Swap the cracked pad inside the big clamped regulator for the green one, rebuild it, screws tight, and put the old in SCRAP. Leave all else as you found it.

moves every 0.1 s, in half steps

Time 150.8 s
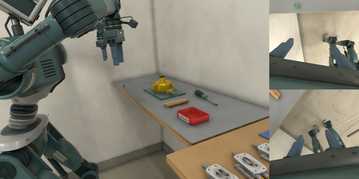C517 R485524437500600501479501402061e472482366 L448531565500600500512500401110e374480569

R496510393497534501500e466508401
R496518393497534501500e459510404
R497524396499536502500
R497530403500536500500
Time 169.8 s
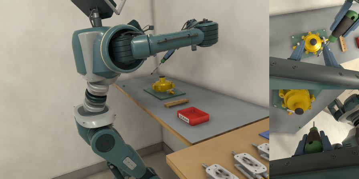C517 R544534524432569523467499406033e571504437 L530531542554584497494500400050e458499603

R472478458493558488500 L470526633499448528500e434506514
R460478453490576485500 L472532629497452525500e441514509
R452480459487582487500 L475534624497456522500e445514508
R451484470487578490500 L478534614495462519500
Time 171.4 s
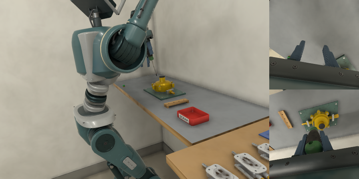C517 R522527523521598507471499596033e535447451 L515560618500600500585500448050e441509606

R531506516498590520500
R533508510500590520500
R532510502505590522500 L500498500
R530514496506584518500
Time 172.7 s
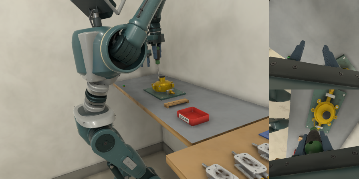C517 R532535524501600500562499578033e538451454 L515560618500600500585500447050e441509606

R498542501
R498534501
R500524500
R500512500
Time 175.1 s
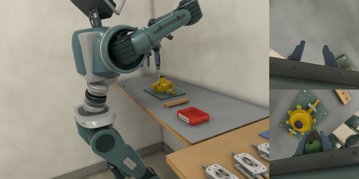C517 R531542524499600499490499400033e561483455 L515560618500600500585500447050e441509606

R502508499498380501500e507520502
R502508499498378501500
R502508499498378501500
R502508499498380501500
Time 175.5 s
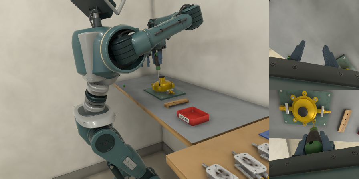C517 R531542524499600498572499430033e563487456 L515560618500600500585500447050e441509606

R502508499498380501500
R502508499498388501500e502514503
R502508499500428500500e501508502
R502508499500472500500
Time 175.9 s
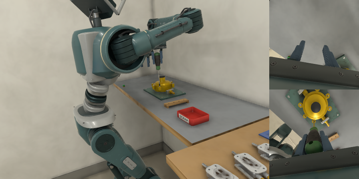C517 R531542524501600498600499497033e563490457 L515560618500600500585500447050e441509606

hold
hold
R500500500
R500492500499508498500
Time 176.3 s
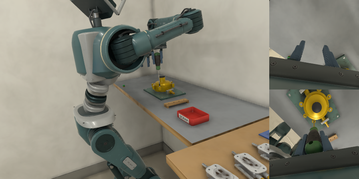C517 R531542524501600498600499499033e563491457 L515560618500600500585500447050e441509606

R500490500499548498500
R500492500500590500500
R500498500502610499500
R502500499502614499500e495476494
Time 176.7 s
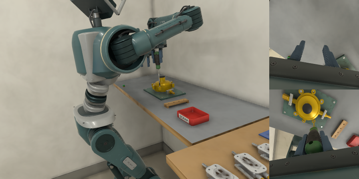C517 R531541524500600498578499438033e563488456 L515560618500600500585500447050e441509606

R500500500502614499500
R500498500500614500500
R498500501500616500500
R498500501502614499500e492474493
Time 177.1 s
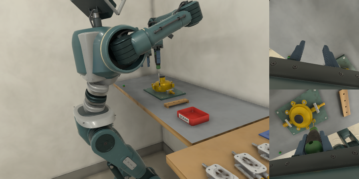C517 R531541524498600499505499400033e562483455 L515560618500600500585500447050e441509606

R500500500502614499500
R500498500502614499500
R500500500502614499500e488470494
R500500500500616500500
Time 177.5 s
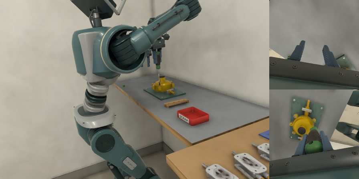C517 R531541524499600500428499431033e559477454 L515560618500600500585500447050e441509606

R500498500500614500500
R500498500502614499500
R500500500502614499500e479462499
R500500500500616500500
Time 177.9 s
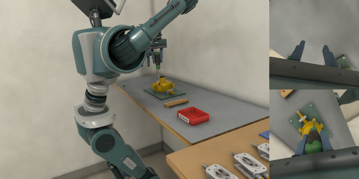C517 R531541524499600502400500499033e556470453 L515560618500600500585500447050e441509606

R500500500500616500500
R501500502502614499500
R500498500502612499500e468462505
R500498500500614500500
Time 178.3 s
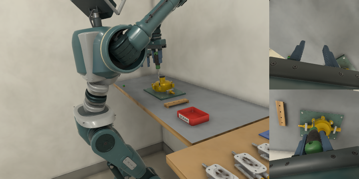C517 R531541524501600502442499582033e550463454 L515560618500600500585500447050e441509606

R500498500500614500500
R500502500499606498500
R500508500499568498500
R500512500500516500500
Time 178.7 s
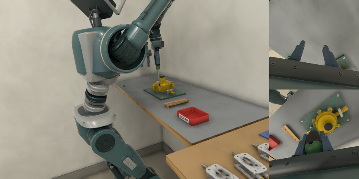C517 R531542524502600500500500600033e544457456 L515560618500600500585500447050e441509606

R500510500501456502500
R500506500500410500500
R500506500498388501500e533534494
R500506500500384503500
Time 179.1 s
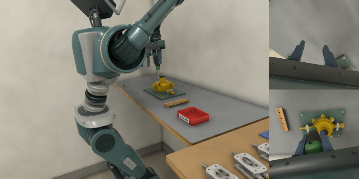C517 R531542524502600501439500579033e549462455 L515560618500600500585500447050e441509606

R502506499500384503500
R500506500500384503500
R500506500498382501500e526536497
R499506498498382501500
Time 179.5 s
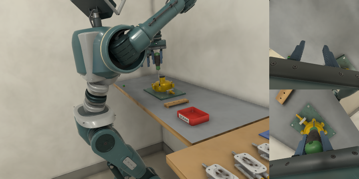C517 R531542524500600501400500506033e555469454 L515560618500600500585500447050e441509606

R500506497500384503500
R502506499500384503500
R502506499498382501500e517532502
R500506500498384501500
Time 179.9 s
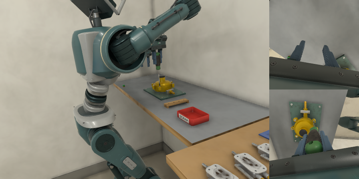C517 R531542524499600500430499429033e559476454 L515560618500600500585500447050e441509606

R500506500498384501500
R502506499498382501500
R500506497500382503500e510526503
R500506497498384501500
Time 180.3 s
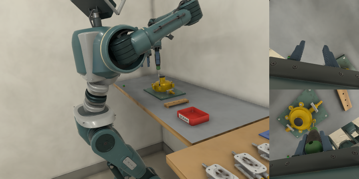C517 R531542524499600499508499400033e561482455 L515560618500600500585500447050e441509606

R502506499498382501500
R502506499498382501500
R502506499498382501500
R502506499498382501500e504520505
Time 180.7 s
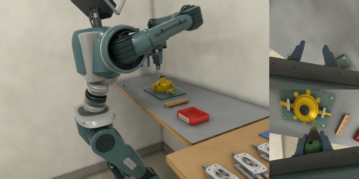C517 R531542524500600498581499441033e563487456 L515560618500600500585500447050e441509606

R502506499498382501500
R502506499498390501500
R500506500500430500500
hold
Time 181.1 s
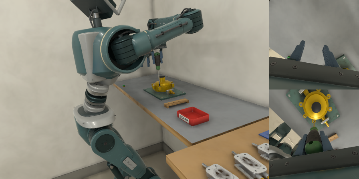C517 R531542524501600498600499499033e563491457 L515560618500600500585500447050e441509606

hold
hold
R502498499
R500492500500506500500
R500490500500546500500
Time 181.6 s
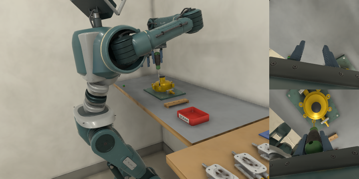C517 R531541524501600498600499493033e563490457 L515560618500600500585500447050e441509606

R500494500499590498500e494478499
R500498500500610500500
R500500500502614499500
R500500500502614499500
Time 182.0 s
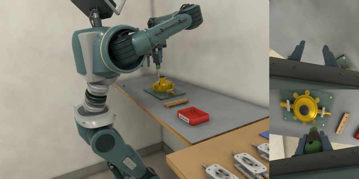C517 R531541524499600498564499423033e562486456 L515560618500600500585500447050e441509606

R500500500500614500500e494474492
R500500500500614500500
R500498500502614499500
R498498501502614499500
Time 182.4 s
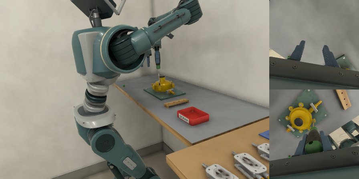C517 R531540524498600499484499401033e561481455 L515560618500600500585500447050e441509606

R500500500500616500500e488470494
R500500500500616500500
R500498500502614499500
R500500500502614499500
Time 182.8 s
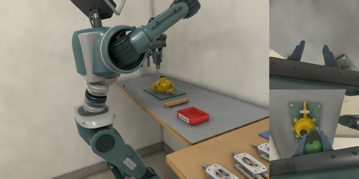C517 R531540524498600501414499448033e558475453 L515560618500600500585500447050e441509606

R500500500500612500500
R500500500500614500500e478464502
R501500502499616498500
R501498502500616497500
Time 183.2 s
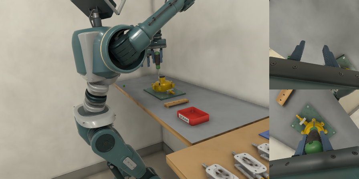C517 R531541524500600501405499531033e554468453 L515560618500600500585500447050e441509606

R500498500502614499500
R500500500502614499500e467462503
R500500500500614500500
R500498500500614500500
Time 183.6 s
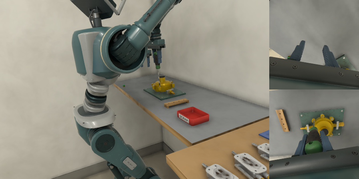C517 R531541524501600501461500592033e548460454 L515560618500600500585500447050e441509606

R502500499500606500500
R502508499500566500500
R500514500500516500500
R500510500500456500500
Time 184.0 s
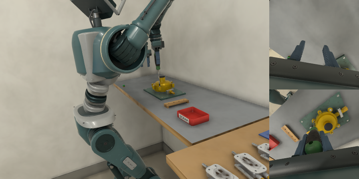C517 R532542524502600500494500600033e543457456 L515560618500600500585500447050e441509606

R500506500500410500500e528524496
R500506500500388500500
R500506500498382501500
R500506500498382501500
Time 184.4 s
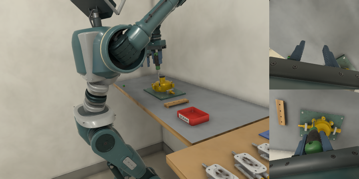C517 R531542524501600501424500565033e550463455 L515560618500600500585500447050e441509606

R500506500500382503500
R502506499500384503500e528538496
R500506500500382503500
R500506500500382500500
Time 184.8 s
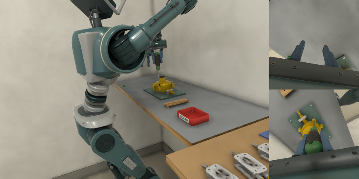C517 R531542524500600501401500485033e556470454 L515560618500600500585500447050e441509606

R499506498498382501500
R502506499500384503500e518534501
R502506499500384503500
R502506499500384503500
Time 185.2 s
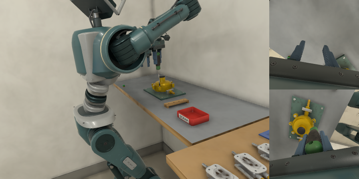C517 R531542524499600500447499415033e559477454 L515560618500600500585500447050e441509606

R500506500498382501500
R500506500498382501500e509526505
R500506497498384501500
R502506499498384501500
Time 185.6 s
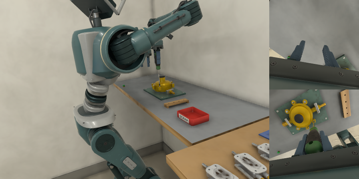C517 R531542524499600499529499404033e561483455 L515560618500600500585500447050e441509606

R502506499498384501500
R502506499498384501500e505522506
R502506499498382501500
R502506499498382501500
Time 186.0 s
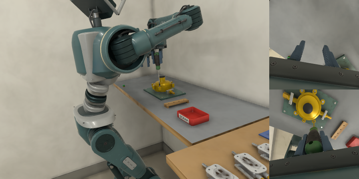C517 R531542524500600498591499459033e563487456 L515560618500600500585500447050e441509606

R502506499498392501500
R502506499500432500500
R502506499500472500500
hold
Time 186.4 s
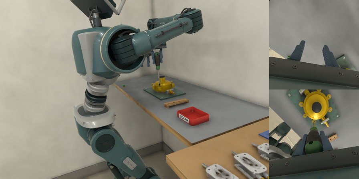C517 R531542524501600498600499499033e563490457 L515560618500600500585500447050e441509606

hold
R500498500
R500492500500508500500
R500490500500546500500e496482498
R500494500500590500500e495476497
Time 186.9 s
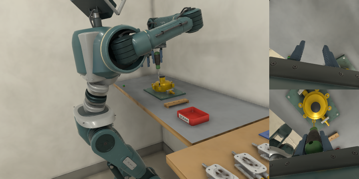C517 R531541524500600498599499485033e563489457 L515560618500600500585500447050e441509606

R500498500499610498500
R500500500502614499500
R500500500502614499500
R500500500500614500500e494476492
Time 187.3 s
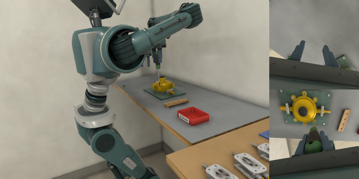C517 R531540524499600498555499416033e562485456 L515560618500600500585500447050e441509606

R500500500500614500500
R498498501502614499500
R500498500502614499500
R500500500502614499500e489470493
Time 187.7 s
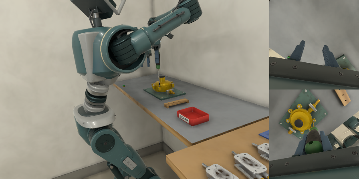C517 R531540524498600500473499404033e560479454 L515560618500600500585500447050e441509606

R500500500500616500500
R500500500500614500500
R500500500500614500500e482466496
R500498500502616499500
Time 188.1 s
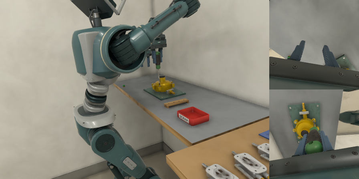C517 R531541524498600501410499457033e557473453 L515560618500600500585500447050e441509606

R501498502500616497500
R501500502500614500500
R500500500500612500500
R500498500502614499500e470460504
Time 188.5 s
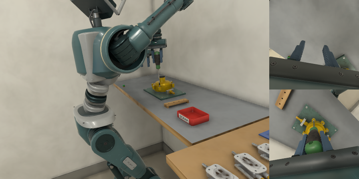C517 R531540524500600502409499541033e553466453 L515560618500600500585500447050e441509606

R500498500500614497500
R500500500500616500500
R500500500500614500500
R502500499500606500500e459466509
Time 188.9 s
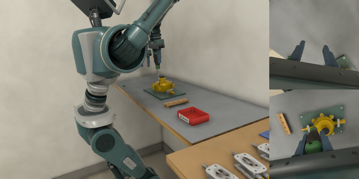C517 R531540524501600501471499596033e545458455 L515560618500600500585500447050e441509606

R502506499500566500500
R500512500500516500500
R500510500500456500500
R500506500500410500500
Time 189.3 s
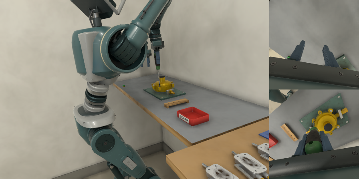C517 R532542524502600501486500599033e543456456 L515560618500600500585500447050e441509606

R500506500500388500500
R500506500498384501500
R500506500498382501500
R500506500500382503500
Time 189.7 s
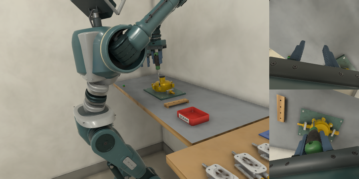C517 R531542524501600501417500556033e551464454 L515560618500600500585500447050e441509606

R502506499500384503500e529538495
R502506499500384503500
R500506500500382503500
R500506500498384501500
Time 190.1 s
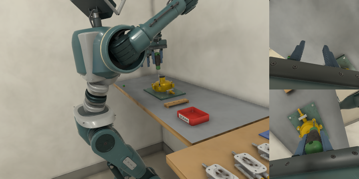C517 R531542524499600501403500474033e557472454 L515560618500600500585500447050e441509606

R500506500500384503500e517532502
R500506497500384503500
R500506497500382503500
R502506499498384501500
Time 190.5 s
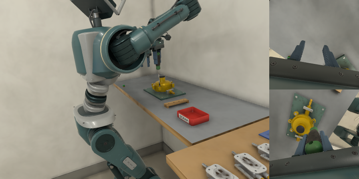C517 R531542524499600500456499410033e560478454 L515560618500600500585500447050e441509606

R500506500498384501500
R502506499498382501500e508524507
R502506499498382501500
R502506499498382501500
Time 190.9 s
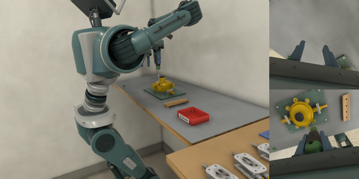C517 R531542524499600498539499408033e562483455 L515560618500600500585500447050e441509606

R502506499498384501500
R502506499498384501500
R502506499498384501500e504516502
R502506499498390501500
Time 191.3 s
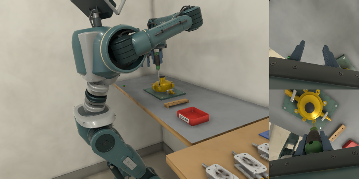C517 R531541524500600498595499469033e563488456 L515560618500600500585500447050e441509606

R502506499500430500500
hold
hold
hold
R500498500
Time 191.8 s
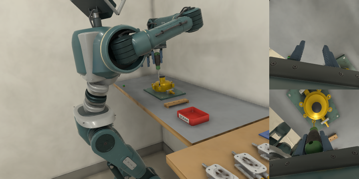C517 R531541524501600498600499499033e563489456 L515560618500600500585500447050e441509606

R500492500500506500500
R500490500500546500500
R500494500500590500500
R500498500500610500500
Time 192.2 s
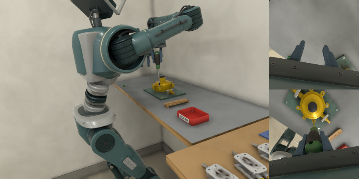C517 R531540524500600498597499475033e563487456 L515560618500600500585500447050e441509606

R500500500500614500500e493476495
R500500500500614500500
R500500500502614499500
R500500500502614499500
